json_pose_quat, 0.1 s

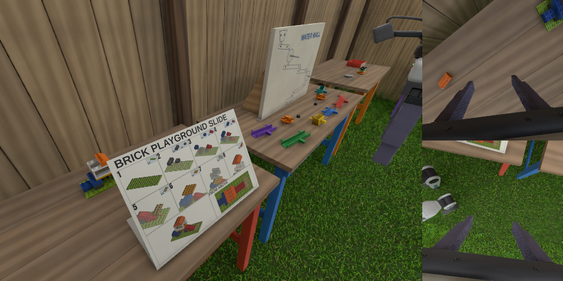R 517 -303 324, 0 0 -100, 80 -60 -1, 90. L 377 642 177, 0 0 -100, 41 -91 0, 86. Base. Camera 158 10 552, 83 9 -56, 11 -99 0
{"right": {"position": [0.517, -0.303, 0.324], "rotation": [0.002, -0.895, -0.447, 0.001], "gripper": 0.090}, "left": {"position": [0.377, 0.642, 0.177], "rotation": [0.002, 0.978, 0.210, -0.001], "gripper": 0.086}, "base": [0.000, 0.000, 0.000]}

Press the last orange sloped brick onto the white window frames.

{"right": {"rotation": [0.002, -0.895, -0.447, -0.001]}, "left": {"position": [0.377, 0.642, 0.178], "rotation": [0.001, 0.978, 0.210, -0.002]}, "base": [0.000, 0.000, 0.092]}
